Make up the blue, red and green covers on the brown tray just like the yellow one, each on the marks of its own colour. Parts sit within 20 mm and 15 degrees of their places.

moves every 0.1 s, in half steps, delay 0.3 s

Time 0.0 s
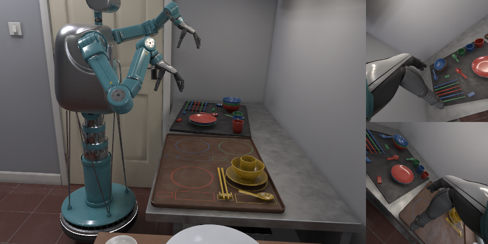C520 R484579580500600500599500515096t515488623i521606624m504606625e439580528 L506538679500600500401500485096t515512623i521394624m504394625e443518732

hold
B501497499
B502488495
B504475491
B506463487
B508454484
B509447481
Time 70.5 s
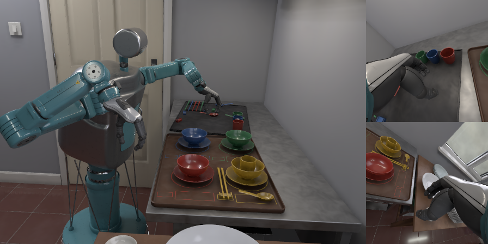C520 R465589445500600500588500452048t515515624i521578626m504578625e384581443 L542613610510598482420497441051t515486624i521420625m504420625e499566673

L523500608506474504500
L523500608504474504500
L523500608504476504500
L523500610506476504500
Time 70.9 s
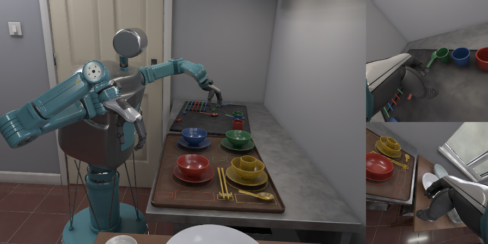C520 R465589445500600500588500452048t515515624i521578626m504578625e384581443 L546613634510599487431498427051t515486624i521420625m504420625e489568684

L523500610506476504500
L523500608504476504500e478500514
L523500608504476504500
L523500608504476504500
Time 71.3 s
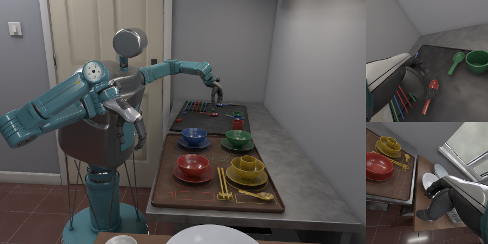C520 R465589445500600500588500452048t515515624i521578626m504578625e384581443 L551613657508599492446498416051t515486624i521420625m504420625e482571690

L523504608504474504500
L523506608504474504500
L523512608504476504500
L523520606504476504500e520498488
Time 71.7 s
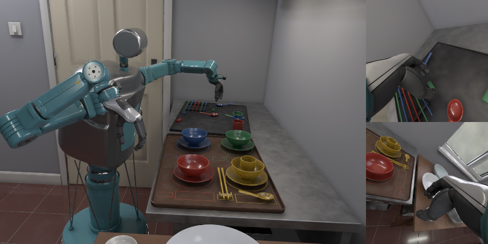C520 R465589445500600500588500452048t515515624i521578626m504578625e384581443 L556614681506600495462498408051t515486624i521420625m504420625e478571693

L523528600502478504500
L519536582502480504500
L513548554502482502500
L508540528504488500500
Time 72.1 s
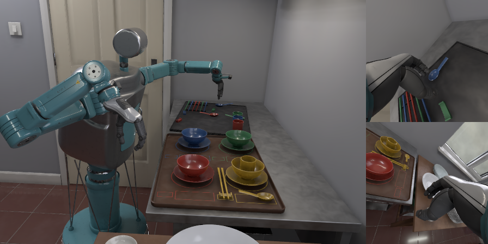C520 R465589445500600500588500452048t515515624i521578626m504578625e384581443 L561617703503600498480498402051t515486624i521420625m504420625e481572691

L504520510
hold
L500500500500500500500
hold
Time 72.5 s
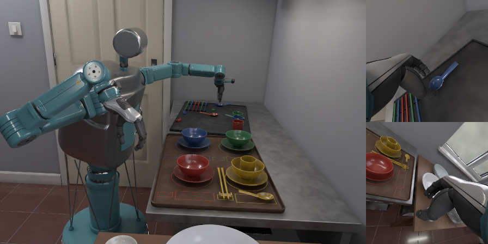C520 R465589445500600500588500452048t515515624i521578626m504578625e384581443 L563625714501600499490499400051t515486624i521420625m504420625e486574687

hold
L504520498
L504538498500498502500
L504542500
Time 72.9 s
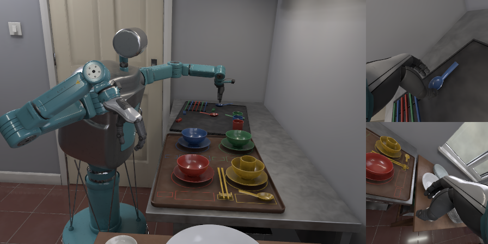C520 R465589445500600500588500452048t515515624i521578626m504578625e384581443 L563625714501600499490500400051t515486624i521420625m504420625e486574687

L502534500t500497500i500503500m500503500
L500520500t500491500i500508500m500508500
L500510500t500488500i500512500m500512500
L500502500t500499500i500502500m500502500
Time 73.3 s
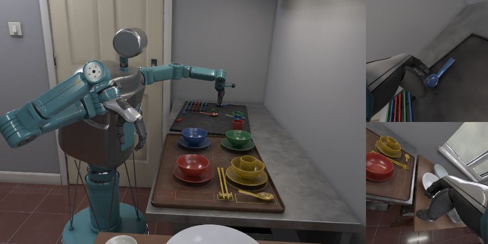C520 R465589445500600500588500452048t515515624i521578626m504578625e384581443 L564632714500600499492499400051t515486624i521420625m504420625e488576686

Lt501496500i500502500m500501500
Lt501492498i500504499m500501499
Lt501488498i500507499m500504499
hold
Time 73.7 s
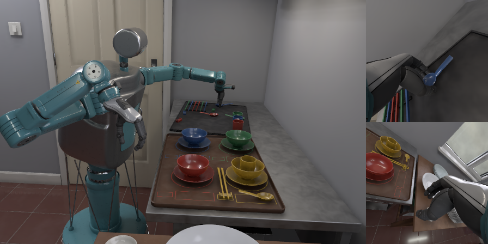C520 R465589445500600500588500452048t515515624i521578626m504578625e384581443 L564634714500600499491499400036t515479624i521428625m504428625e488577686

Li500506499m500504500
L500494500i500507499
L500484500m500504499
L500464500t500491499m500504499
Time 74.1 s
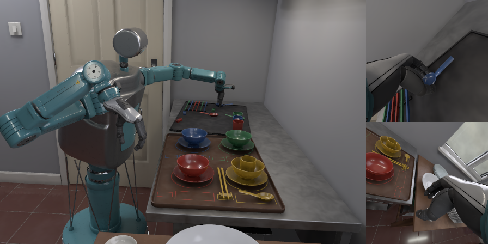C520 R465589445500600500588500452048t515515624i521578626m504578625e384581443 L564634714500600499491499400030t515474624i521430625m504429625e488577686

L500450500
L500462500
hold
hold
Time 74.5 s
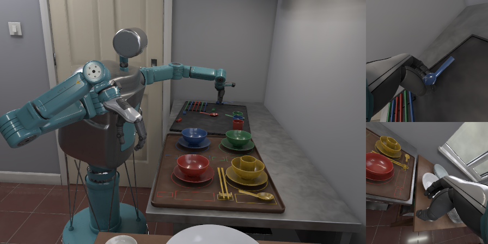C520 R465589445500600500588500452048t515515624i521578626m504578625e384581443 L564629714500600499491499400030t515475624i521431625m504430625e488576686

L500500500
hold
L498486496502506500500
L496464490502516500500e480482514
L492450474500526500500
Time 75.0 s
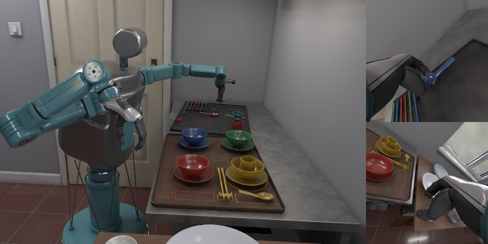C520 R465589445500600500588500452048t515515624i521578626m504578625e384581443 L564625714500600499491499400030t515475625i521431625m504429625e488574686

L486452454498534500500
L481462436498536500500t502491498
L479474428500538500500
L481484422500538500500
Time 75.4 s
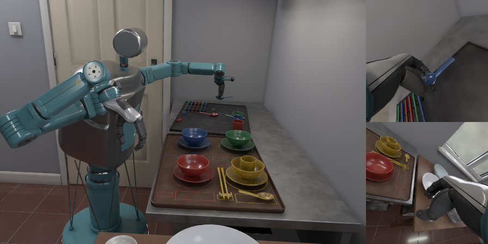C520 R465589445500600500588500452048t515515624i521578626m504578625e384581443 L563619711500600500481500402030t515475625i521431625m504429625e484572689

L479492422498536500500
L479496420498536500500
L481498420498538502500
L483500420498538502500
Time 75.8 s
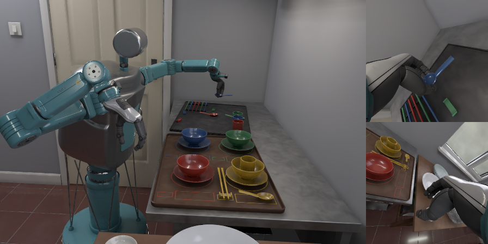C520 R465589445500600500588500452048t515515624i521578626m504578625e384581443 L559613697500600501454501411030t516475624i521431625m504430625e476572694

L481500420498538500500
L481500420498536500500e494494504
L483500420498536500500
L483500418498538500500
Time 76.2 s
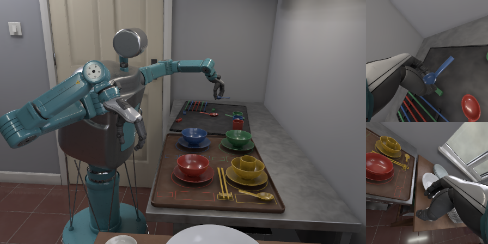C520 R465589445500600500588500452048t515515624i521578626m504578625e384581443 L555612680500600500432500427030t516475624i521431625m504430625e473573696

L483502418498538500500t500491498
L483500416500538500500
L483500416500536502500
L485500416498536502500
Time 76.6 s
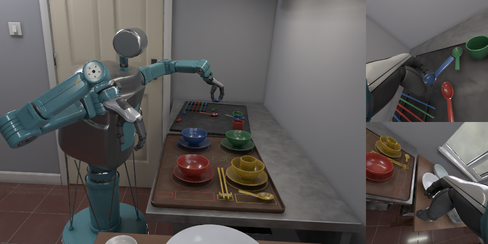C520 R465589445500600500588500452048t515515624i521578626m504578625e384581443 L551612662500600499415500448030t516475624i521431625m504430625e472572696

L485500416498538500500
L485500414498538500500e524486486
L485498414498538500500
L485498414498536500500
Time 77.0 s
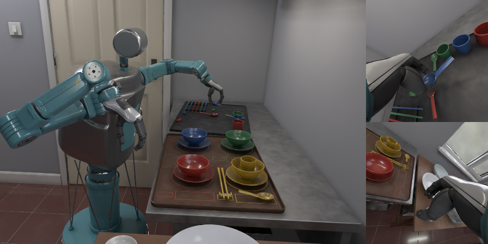C520 R465589445500600500588500452048t515515624i521578626m504578625e384581443 L547612645500600499404499473030t516475624i521431625m504430625e476571694

L483502414500536500500
L485500414500538500500
L485500412498538500500
L483500412498538502500e538486468
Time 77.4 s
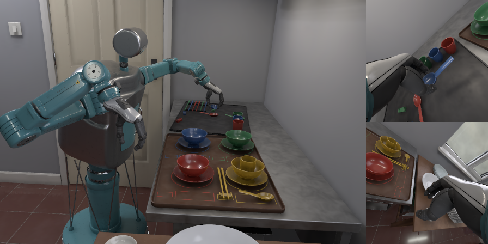C520 R465589445500600500588500452048t515515624i521578626m504578625e384581443 L544612626499600498400499500030t516475624i521431625m504430625e482569690

L483500410498538500500
L485498410498536500500
L485500410498536500500
L485500410500536500500
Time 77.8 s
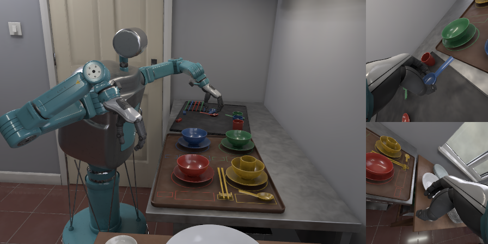C520 R465589445500600500588500452048t515515624i521578626m504578625e384581443 L540613608499600499404499528030t516475624i521431625m504430625e490567684

L483500408500538500500e541490444
L483498408498538500500e537490442
L483498408498538502500e535492440
L481500408498536502500
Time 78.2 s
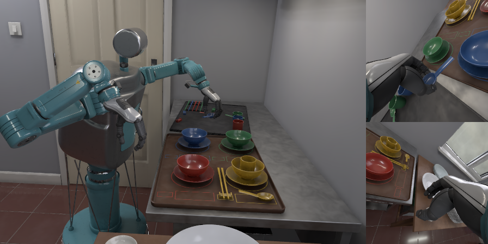C520 R465589445500600500588500452048t515515624i521578626m504578625e384581443 L537613588498600499415499553030t516475624i521431625m504430625e499566673

L481502408500536500500
L481500408500538500500
L481500406498538500500
L481498406498536500500
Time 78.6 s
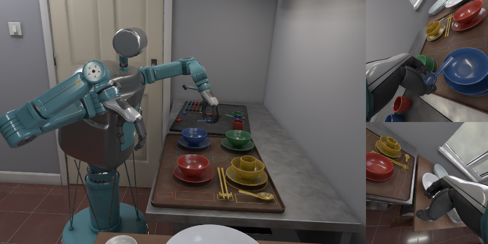C520 R465589445500600500588500452048t515515624i521578626m504578625e384581443 L533612569497600499433499574030t516475624i521431625m504430625e507564660

L479500406500536500500e517502418
L479504404498538500500
L479510406498538500500
L481526414500536500500t499491498
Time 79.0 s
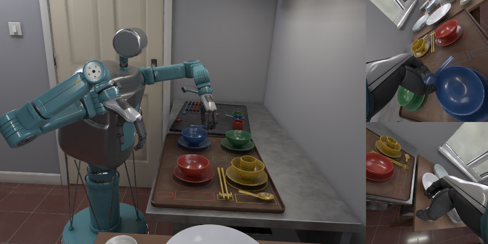C520 R465589445500600500588500452048t515515624i521578626m504578625e384581443 L529612549497600500456498590030t516475624i521431625m504430625e513566643

L483548428500536500500
L489566450498530500500
R500500500 L496576476498520500500e498548474
L498572494500510500500e498538492
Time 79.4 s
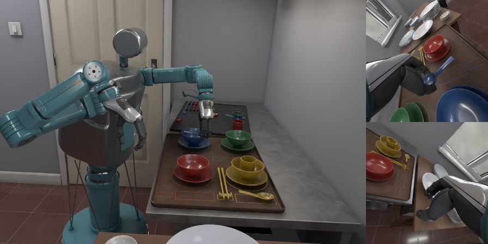C520 R465589445500600500588500452048t515515624i521578626m504578625e384581443 L525615529496600501482498598030t515475624i521431625m504430625e515569624

L500556500e498528502
L500536502
L500516500
hold
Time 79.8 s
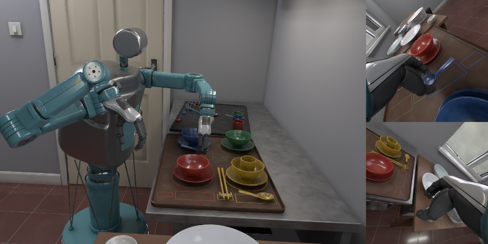C520 R465589445500600500588500452048t515515624i521578626m504578625e384581443 L523630522496600501498498600030t514475624i521431625m504429625e515579616

hold
hold
Lt502491498i499506499m501504499
hold
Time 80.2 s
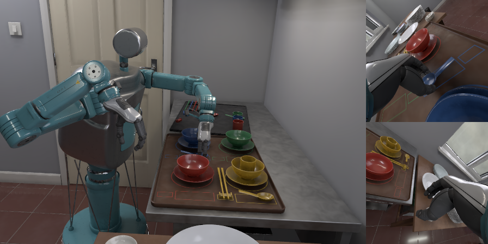C520 R465589445500600500588500452048t515515624i521578626m504578625e384581443 L523635522496600502498498600030t514475624i521431625m504429625e515582616

L502498502
hold
hold
hold
Lt500495499i500503499m500502499
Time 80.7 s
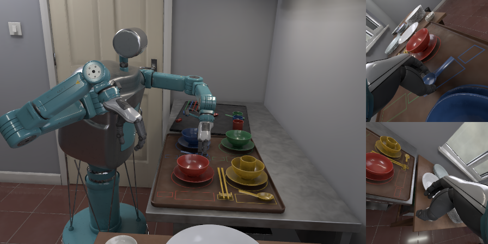C520 R465589445500600500588500452048t515515624i521578626m504578625e384581443 L523635522496600502498498600030t516475624i521431626m505430625e515582616

Lt499500500i500501500m500501500
Lt500501500i500499500m500499500
Lt500501500i500498500m500498500
Lt500502500i500497500m500497500
Lt500502500i500497500m500497500
Lt500508500i500493500m500493500
